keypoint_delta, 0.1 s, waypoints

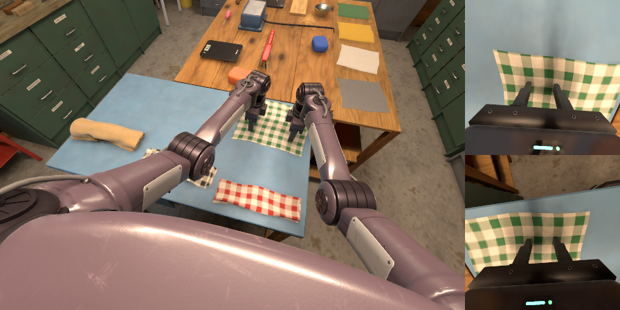R 245 624 478, 0 100 0, -31 0 -95, 44. L 85 624 532, 0 100 0, 32 0 95, 45. Base. Camera 1518, 0 86 52, 100 0 0

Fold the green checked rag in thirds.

R500504500498500495502500504 L500504500498500495501500505 B500500500
